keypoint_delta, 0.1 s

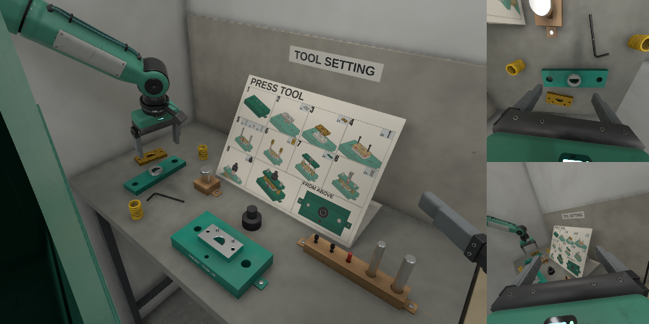R 268 239 274, -20 7 98, 98 5 19, 110. L -233 451 741, -12 98 16, -76 1 -65, 100. Base. Camera 555, 0 56 83, 100 0 0

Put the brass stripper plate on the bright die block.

R500500500500500500500500500 L481510531482494518491494520 B500500500
